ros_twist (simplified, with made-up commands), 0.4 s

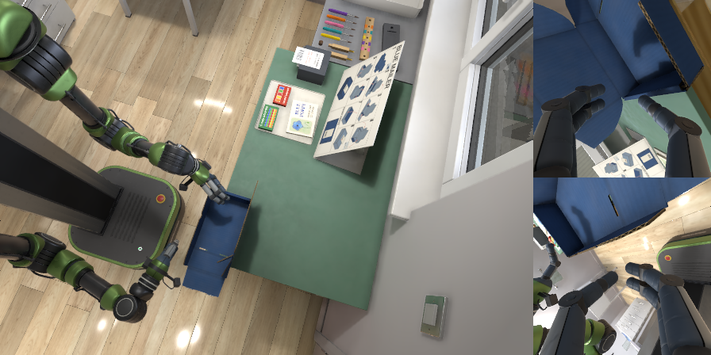R 446 -82 825, 0 71 -70, -35 -66 -67, 10, tips 0 -14 146, 12 13 147, -12 13 147. L 551 129 871, 74 -26 -62, -37 61 -70, 45, tips 0 31 145, 12 -31 147, -12 -31 146. Base. Camera 738 -102 1995, -5 28 -96, 95 29 3

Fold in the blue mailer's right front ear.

right_twist: {linear: {x: 0.000, y: 0.000, z: 0.000}, angular: {x: 0.00, y: 0.00, z: 0.00}}
right_gripper: {position: 0.010}
right_thumb: {thumb_x: 0.000, thumb_y: 0.000, thumb_z: 0.000}
right_index: {index_x: 0.000, index_y: 0.000, index_z: 0.000}
right_middle: {middle_x: 0.000, middle_y: 0.000, middle_z: 0.000}
left_twist: {linear: {x: 0.047, y: -0.064, z: 0.002}, angular: {x: -1.36, y: 0.06, z: 1.33}}
left_gripper: {position: 0.046}
left_thumb: {thumb_x: 0.000, thumb_y: 0.000, thumb_z: 0.000}
left_index: {index_x: 0.000, index_y: 0.000, index_z: 0.000}
left_middle: {middle_x: 0.000, middle_y: 0.000, middle_z: 0.000}
cmd_vel: {linear: {x: 0.000, y: 0.000}, angular: {z: 0.000}}
